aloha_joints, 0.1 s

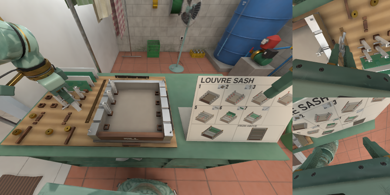R joints 158 73 -118 117 164 -134 93, 401 -364 1058, -1 -1 -100, -1 -100 1, 110. L joints 107 77 -80 127 140 -123 -113, 408 333 952, 2 0 -100, 46 89 1, 14. Torso joints 217. Base. Head 5 50. Camera 197 7 1246, 64 6 -77, 9 -100 0
[1.871, 1.335, -1.398, 2.224, 2.449, -2.142, -1.975, 0.12, 2.749, 1.272, -2.053, 2.041, 2.856, -2.332, 1.629, 1.00, 0.217, 0.000, 0.000, 0.000, 0.094, 0.871]

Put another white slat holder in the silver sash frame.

[1.825, 1.234, -1.352, 2.316, 2.455, -2.128, -2.200, 0.00, 2.749, 1.273, -2.053, 2.041, 2.856, -2.331, 1.628, 1.00, 0.217, 0.000, 0.000, 0.000, 0.094, 0.871]
